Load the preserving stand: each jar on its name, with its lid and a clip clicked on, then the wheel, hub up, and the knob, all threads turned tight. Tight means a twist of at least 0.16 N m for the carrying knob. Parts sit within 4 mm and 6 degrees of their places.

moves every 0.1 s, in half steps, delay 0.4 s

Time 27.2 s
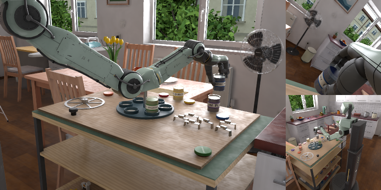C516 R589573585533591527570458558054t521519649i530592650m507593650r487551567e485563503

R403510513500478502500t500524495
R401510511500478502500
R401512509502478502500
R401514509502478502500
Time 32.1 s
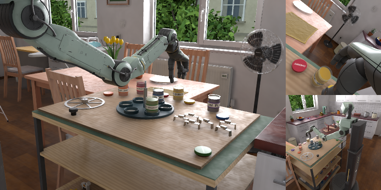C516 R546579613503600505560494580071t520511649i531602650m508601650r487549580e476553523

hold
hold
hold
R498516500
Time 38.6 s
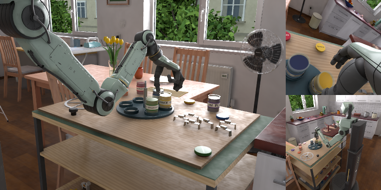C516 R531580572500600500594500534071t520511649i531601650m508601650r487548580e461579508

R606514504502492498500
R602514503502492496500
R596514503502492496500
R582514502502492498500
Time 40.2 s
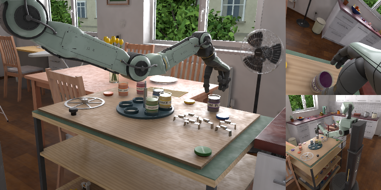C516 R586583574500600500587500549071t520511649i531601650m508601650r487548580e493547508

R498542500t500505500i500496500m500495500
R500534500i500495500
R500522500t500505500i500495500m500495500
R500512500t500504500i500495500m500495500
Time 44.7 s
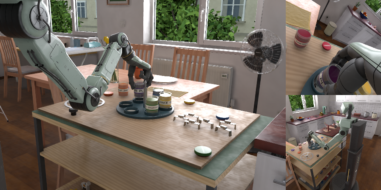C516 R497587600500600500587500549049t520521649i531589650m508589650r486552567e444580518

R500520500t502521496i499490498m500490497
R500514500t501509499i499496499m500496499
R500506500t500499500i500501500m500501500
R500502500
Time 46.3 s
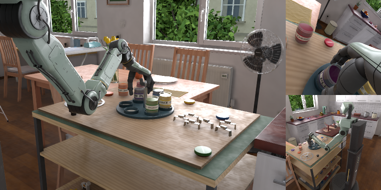C516 R497594600500600500587500549071t519510649i531601650m508601650r487548576e443583515

R455470569505472492500
R448488576507468492500
R448498576509468493500
R451504575509468493500
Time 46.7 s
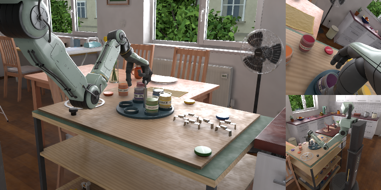C516 R493582605502600502583497555071t519511649i531601650m508601650r487548579e443579520

R453508571508470495500
R460510561508474495500
R468512550508478497500
R480514533506486498500
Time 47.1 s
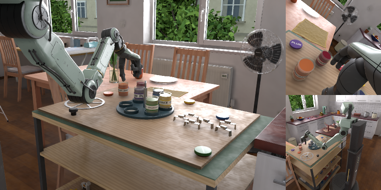C516 R482580622507600507567490573071t519511649i531601650m508601650r487548580e440575526

R489514517506492500500
R495510508
hold
R500500500500500500500
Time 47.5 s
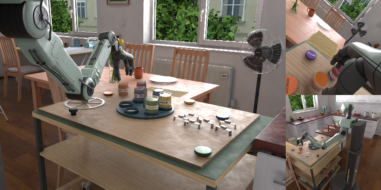C516 R474581635509599513552484584071t519511649i531601650m508601650r487548580e437573528

hold
R500502500
R500514500
R500528500
R500540500
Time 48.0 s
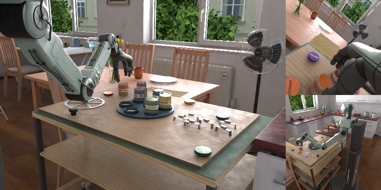C516 R473583637509599515550483585071t519511649i531601650m508601650r487548580e436574528

R500546498i500499500m500498500
R500542498t500504500i500495500m500495500
R500532500
R500520500t500504500i500495500m500495500
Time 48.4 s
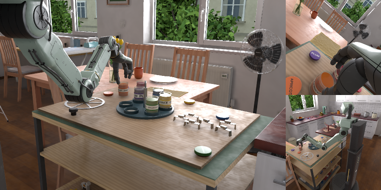C516 R473587637508599515550483585071t519511649i531601650m508601650r487548580e436575527

R498512500t500504500i500495500m500494500
R500506500t500504500i500495500
Rt500504500i500495500m500494500
Rt500504500i500495500m500494500
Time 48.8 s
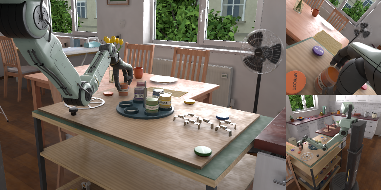C516 R473596637508599515550483585063t520514649i531596650m508597650r487548580e435577524

Rt500504500i500494500m500498500
Ri499498500m500498499
Rt501513498i499495499m500494498r500501497
Rt501521496i499491498m500490497r500500496
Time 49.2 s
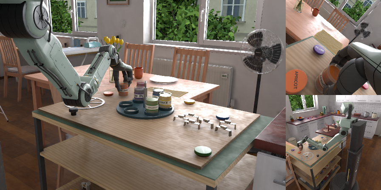C516 R473597637509599515550483585054t520518649i531591650m508591650r487548580e435578524

Rt502523496i499489498m500489497
R500498498t501524495i499487497m500486496r500500497
R501488486500498500500r500500497
R502478468500494500500r500500497
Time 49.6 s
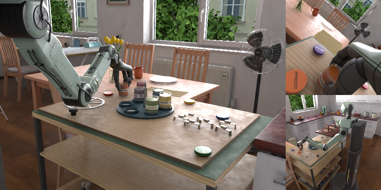C516 R473597637508599515550483585051t520520649i531589650m508590650r487549578e435578524

R508472444502490500500r500501497
R512470421500486500500t502525495i498489498m500488497r500501497
R513474407500482500500
R515478403500482500500r500501497
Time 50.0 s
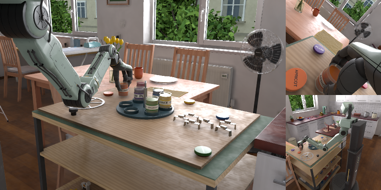C516 R473596635508599515549483586049t519520649i531588650m508589650r487549574e435579523

R515480401498482500500
R513482401498482500500
R513484403498482502500r500501498
R513486407498482502500
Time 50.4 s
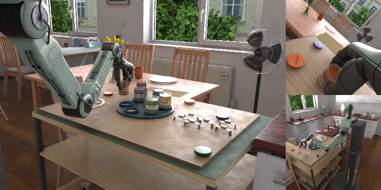C516 R475590617507598517539482590049t520520649i531588650m508589650r487550571e437586513

R512490421498486500500
R509496434498488500500
R507502454498492502500
R504506474498496502500
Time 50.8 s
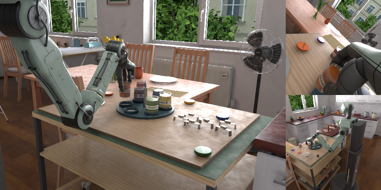C516 R478587595505598518526482595049t520520649i531588650m508589650r487551568e440592501

R503504488
hold
hold
hold
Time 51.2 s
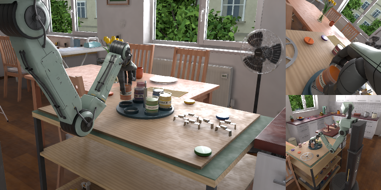C516 R480587583503598517519482597049t520520649i531588650m508589650r487551567e442595493

R500504498500498500500
R500512498
R500518498
R500520498
R500520498
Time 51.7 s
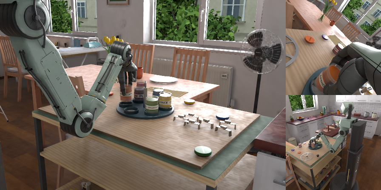C516 R480587582503599517519483597049t520520649i531588650m508589650r487551567e442596492

R500518500t501519497i499491499m500491498
R500512500t500506499i500497499m500497499
R500506500t500499500i500501500m500501500
R500504500
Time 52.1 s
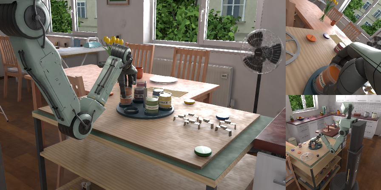C516 R480591581503598517518483597049t520520649i531588650m508589650r487551567e440597490

R500506500t500499500i500501500m500501500
hold
Rt500497500i500503500m500503500
Rt500494500i500508500m500508500r500499504
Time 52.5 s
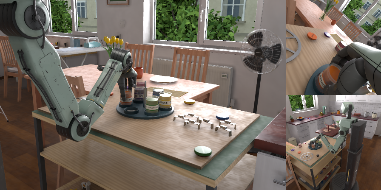C516 R480594581503598517518483597051t519519649i531589650m508590650r487551567e439598488

Rt500491500i500511500m500511500r500497507
Rt500495500i500508500m500508500r500498509
Rr500499507
R500496500t500501500r500500505
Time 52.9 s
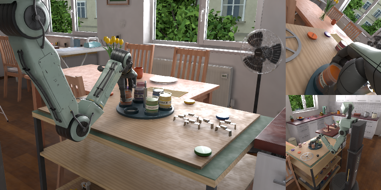C516 R480595581503598517518483597055t519517649i531591650m508591650r487551567e439598488

R500478500r500500503
R500456500r500500502
R502434506500502500500
R505420516500504500500
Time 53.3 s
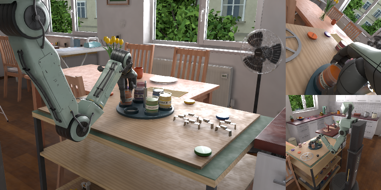C516 R480595581503598517518483597072t519510649i531601650m508602650r487549576e439598488

R515436549500508500500
R522464582498512500500
R525484598498514500500
R527496602500514500500
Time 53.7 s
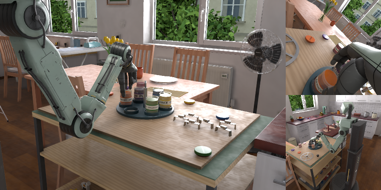C516 R481586582503598517518482597071t519511649i531601650m508602650r487549579e442595493

R527504600502516498500
R527508600502516498500
R527512600502516498500
R529514600504516498500
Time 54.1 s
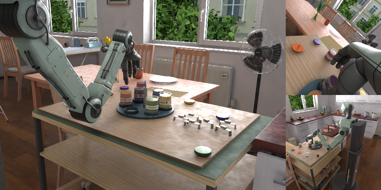C516 R485576597504599516526484595071t519511649i531601650m508602650r487549579e448586508

R525514596504514498500
R524514590502514498500
R520516580502514498500
R517516565502512498500
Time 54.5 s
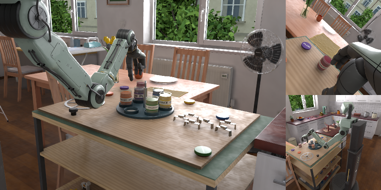C516 R491577620506599515537484591071t519511649i531601650m508602650r487549579e449576520

R513516545
R508516525502504498500
R503512510
hold
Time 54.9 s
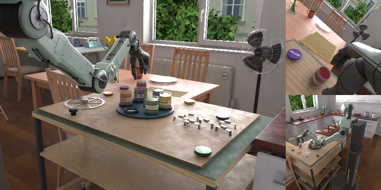C516 R496580640507599514547484587071t519511649i531601650m508602650r487549579e450564532

hold
hold
R502516500
R502532500
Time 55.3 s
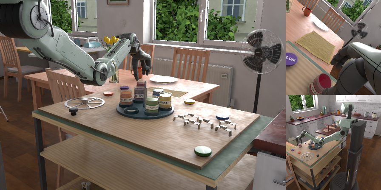C516 R498583646508599514550484585071t519511649i531601650m508602650r487549579e450559535

R500542500
R500546500t500502500i500498500m500498500
R500542498t500505500i500495500m500495500
R500530498i500495500m500495500
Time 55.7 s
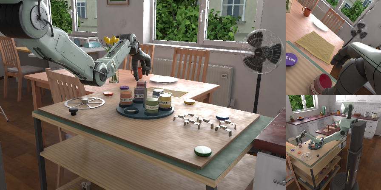C516 R498584647509599514550483585071t519511649i531601650m508602650r487549579e450559535

R500520500t500505500i500495500m500495500
R500512500t500504500i500495500m500495500
Rt500504500i500495500m500495500
Rt500504500i500495500m500494500
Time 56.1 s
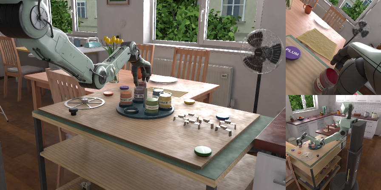C516 R498594647509599514550483585068t519513649i531599650m508600650r487549579e449562533

R500500500t500504500i500495500m500494500
Rt500499500i499500500m500499499
Rt501508499i499497500m500496499r500500499
Rt501518497i499493499m500493497r500500496
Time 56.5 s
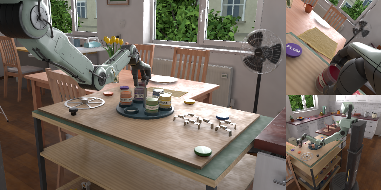C516 R498597647509599514550483585056t519518649i531593650m508593650r487549579e449563533

Rt502524496i499489498m500489497
Rr500500496
R500496500t501523496i499487498m500487497r500500497
R500478498r500500497
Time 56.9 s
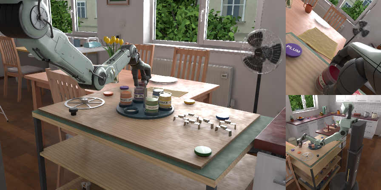C516 R498597647509599514550483585052t520519649i530591650m508591650r487549579e449563533

R498456496i499488498r500501497
R497428486m500489497r500501497
R496412470
R496412450t502524495r500501497
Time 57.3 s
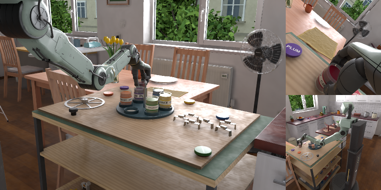C516 R498597646508599514550484585050t519521649i531590650m508590650r487549574e449563533

R493424433500500500500
R490442417
R487456407r500501498
R487472401
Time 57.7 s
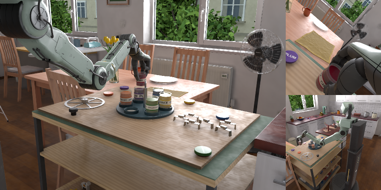C516 R498581642509598515550483585050t519521649i531589650m508590650r487550571e450563533

R487484397
R487492397
R488494395
R488496395
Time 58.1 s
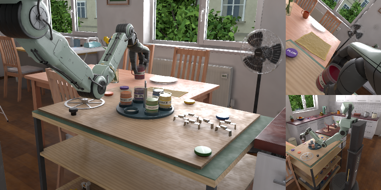C516 R495569623509598516550482585050t519521649i531589650m508590650r487551568e450570526

R488496395
R485498397
R487502397
R487512397
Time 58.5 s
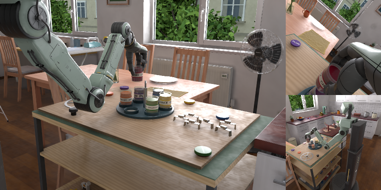C516 R493567600509598516550481585050t519521649i531589650m508590650r487551567e449580515

R487522401
R488540413
R491558429
R495566458
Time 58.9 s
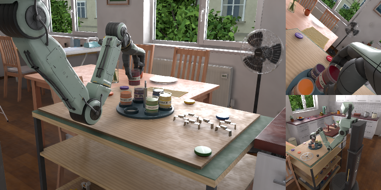C516 R490568577509598516550481585050t519521649i531589650m508590650r487551567e448588504

R497560482
R498546496
R500528500
R500512500
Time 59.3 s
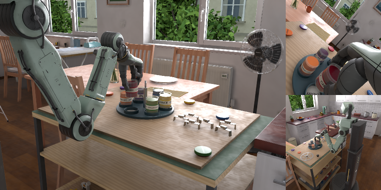C516 R488578560509598515550482585050t519521649i531589650m508590650r487551567e442597488

hold
Rt503524495
hold
R500500500
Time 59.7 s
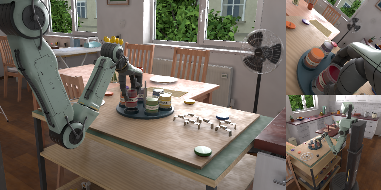C516 R488587558509599515550483585050t519521649i531589650m508590650r487551567e436601479

R500504500
R500510498
R500518498
R500522498
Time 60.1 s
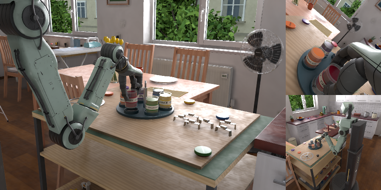C516 R488587559509599515550483585050t520521649i531589650m508590650r487551567e435601479

R498520500
R498518500t502518497i499492499m499492498
R500512500t501506500i500497500m500497500
R500506500t500499500i500501500m500501500
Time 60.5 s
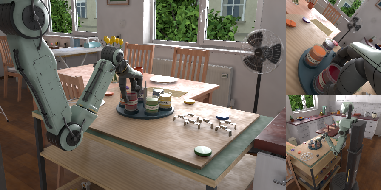C516 R488591558509599515550483585050t520521649i531589650m508590650r487551567e434602477

R500504500
R500506500t500499500i500501500
Rm500501500
Rt500497500i500503500m500503500
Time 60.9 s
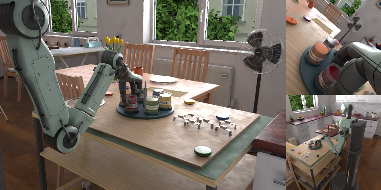C516 R488594558509598515550483585051t520520649i531590650m508590650r487551567e432602475

Rt500494500i500506500m500507500r500499504
Rt500492500i500509500m500509500r500499506
Rt500494500r500499508
R500498500t500498500r500499507
